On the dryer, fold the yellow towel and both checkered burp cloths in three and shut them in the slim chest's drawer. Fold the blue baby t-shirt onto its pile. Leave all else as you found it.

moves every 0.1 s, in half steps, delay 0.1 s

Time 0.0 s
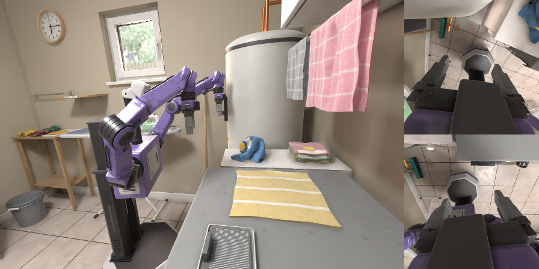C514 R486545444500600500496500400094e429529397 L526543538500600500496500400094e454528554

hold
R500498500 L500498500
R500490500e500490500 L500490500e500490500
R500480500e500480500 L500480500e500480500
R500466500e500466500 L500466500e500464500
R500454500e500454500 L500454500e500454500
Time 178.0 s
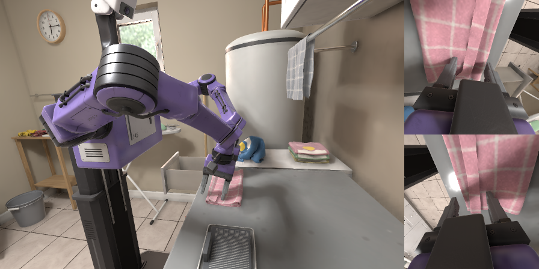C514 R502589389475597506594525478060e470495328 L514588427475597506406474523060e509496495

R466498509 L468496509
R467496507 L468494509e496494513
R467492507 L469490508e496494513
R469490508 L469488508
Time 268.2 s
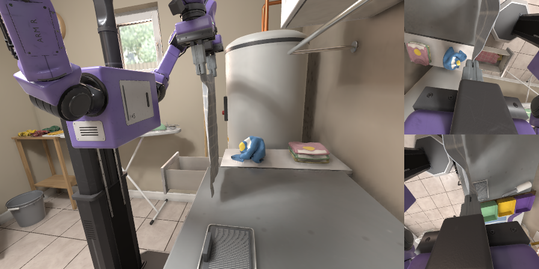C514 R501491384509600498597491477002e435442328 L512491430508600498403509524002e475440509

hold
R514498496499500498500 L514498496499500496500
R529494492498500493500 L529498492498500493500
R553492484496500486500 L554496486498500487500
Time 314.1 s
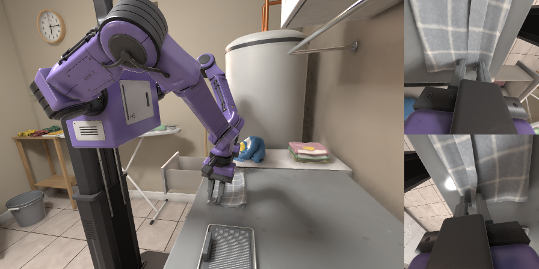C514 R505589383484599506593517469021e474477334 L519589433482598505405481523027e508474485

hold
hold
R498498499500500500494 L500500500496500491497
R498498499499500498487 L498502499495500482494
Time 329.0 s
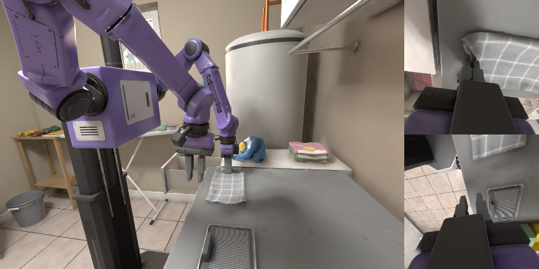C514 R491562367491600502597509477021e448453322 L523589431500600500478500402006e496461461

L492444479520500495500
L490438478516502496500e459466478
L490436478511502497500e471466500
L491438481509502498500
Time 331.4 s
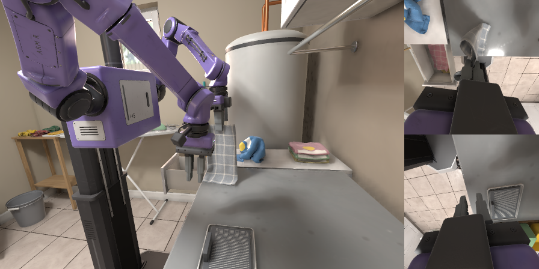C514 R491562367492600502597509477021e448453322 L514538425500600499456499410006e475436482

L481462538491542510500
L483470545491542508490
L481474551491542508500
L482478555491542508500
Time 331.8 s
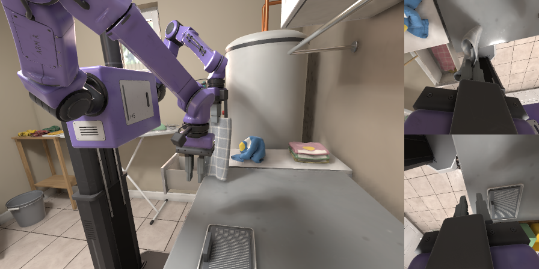C514 R491562367492600502597509477021e448453322 L512533431495600495438493422005e475436495

L479482557491542508500
L479486558491542508500
L478492562493542510500
L477494564494542513500
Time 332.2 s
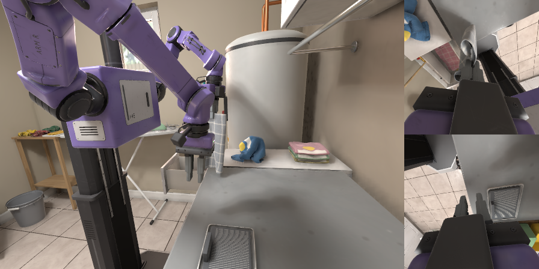C514 R491562367492600502597509477021e448453322 L508531441488599491422486440005e474439508

L476494568494542513500
L475496572496542515500e499540583
L474496576496542515500e502556594
L473496580496542515500e506574602
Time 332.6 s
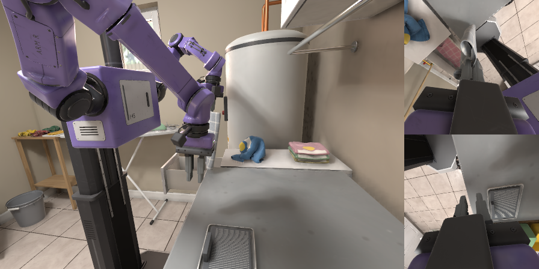C514 R491562367492600502597509477021e448453322 L505530450481598492413479456005e474444521

L470496581496542515500e507588606
L470498583496542513500e504596601
L468498582496542513500e496598593
L466500582496542513500e491596581
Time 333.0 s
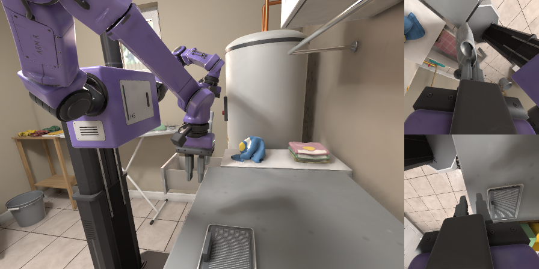C514 R491562367492600502597509477021e448453322 L500529462472596494407471476005e474458536

L463500579497542516500e488594571
L458502580498540520500e487594561
L451506582502540523500e484594556
L446512584503538526500e482598549
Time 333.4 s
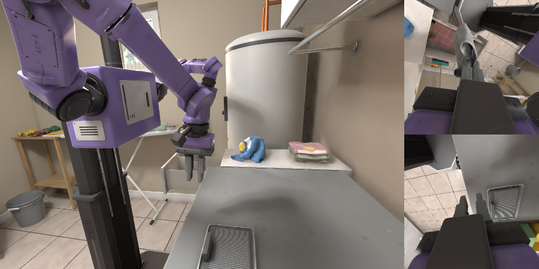C514 R491562367492600502597509477021e448454322 L494530474463593498407463496005e472473547

L443520583503538526500
L440526576503536526500
L440532564503534524500
L442540550504530522500
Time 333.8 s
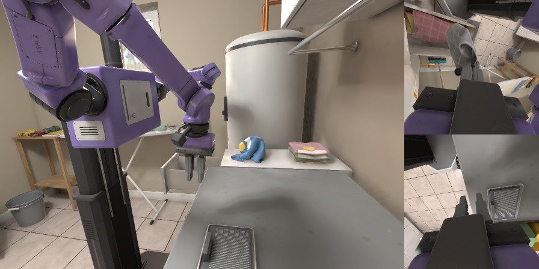C514 R491562367492600502597509477021e448453322 L484534487451587508414450514005e468486553

L444554536505522520500
L449570527504512516500
L453590520504506514500
L456604516504502509500
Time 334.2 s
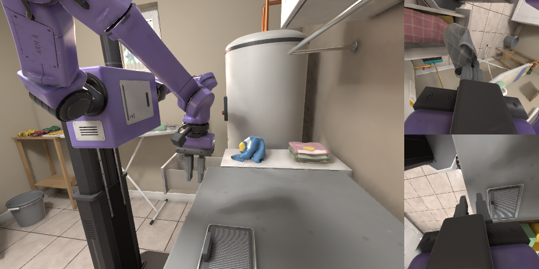C514 R491562367492600502597509477021e448453322 L477542490445582513420443519005e465495556

L463602512504500509500
L471588506
L482558503
hold
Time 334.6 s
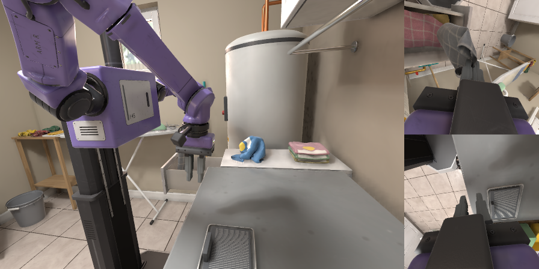C514 R491562367492600502597509477021e448453322 L472556492441580514422440518005e464499556

L498514501
hold
L500502500
hold
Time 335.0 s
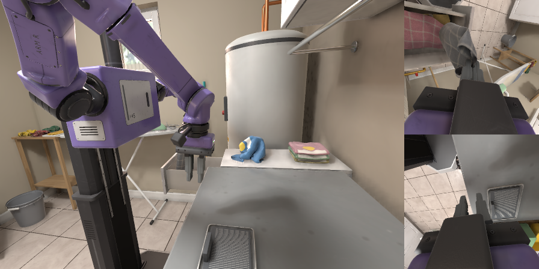C514 R491562367492600502597509477021e448453322 L472558492442580514422440518005e463500556

hold
hold
hold
hold
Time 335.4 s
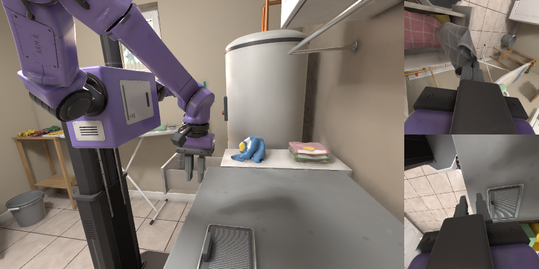C514 R491562367492600502597509477021e448453322 L472558492442580514422440518005e463499556

hold
hold
hold
hold
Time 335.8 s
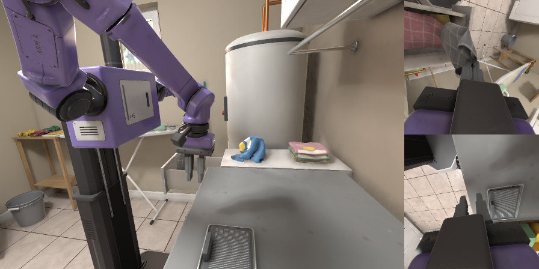C514 R491562367492600502597509477021e448453322 L472558492442580514422440518005e463499556

hold
hold
hold
hold
L498512501499502502500
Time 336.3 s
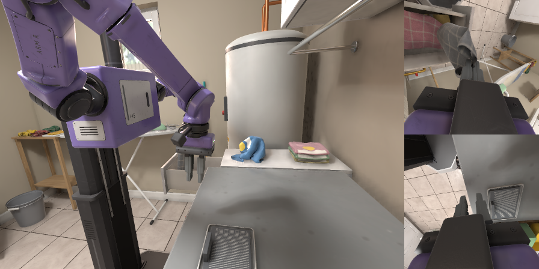C514 R491562367492600502597509477021e448453322 L472558492442580514422440518005e463499556

L496524501
L496546501
L498562499
L504574499499500498500
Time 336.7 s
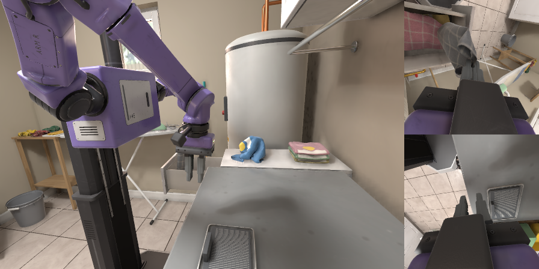C514 R491562367492600502597509477021e448453322 L471563492441579515423439519005e466497555

L514578496498500491500
L527578493495500482500
L539574488493500473500
L552570486491500466500
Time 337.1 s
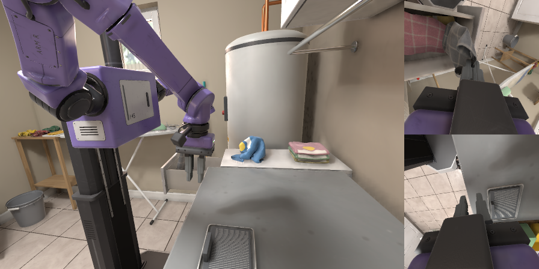C514 R491562367492600502597509477021e448453322 L474573492444582514421442519005e472494553

L559568484490500464500
L563564485488500461500
L561564484489500459500
L561562484489500459500
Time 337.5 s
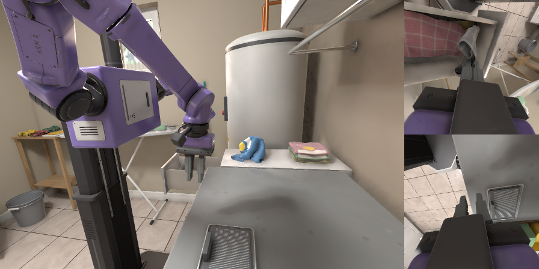C514 R491562367492600502597509477021e448453322 L482584490459591510412458522005e474494551

L556560485489500459500
L554558486489500459500
L552558486489500459500
L551556488489500457500
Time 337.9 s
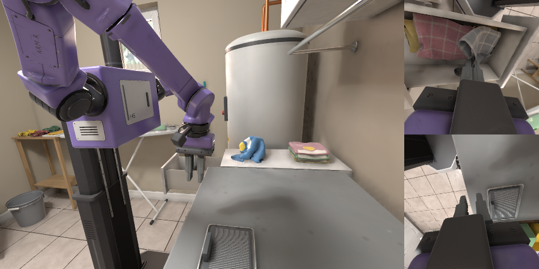C514 R491562367492600502597509477021e448453322 L491594487480598505405480523005e476495551

L550552487489500457500
L547550489489498457500
L545548488489498459500e499522502
L543548489489498459500
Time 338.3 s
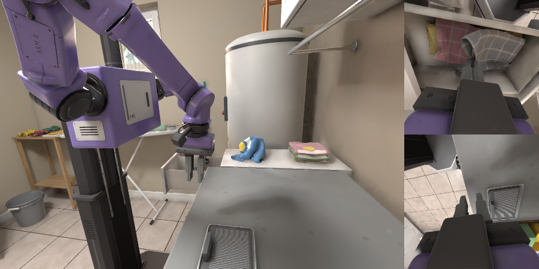C514 R491562367492600502597509477021e448453322 L497601486499600501403498524005e477497550

L543546489489500459500
L543546489489500459500
L543546489489500459500
L541548489489500459500
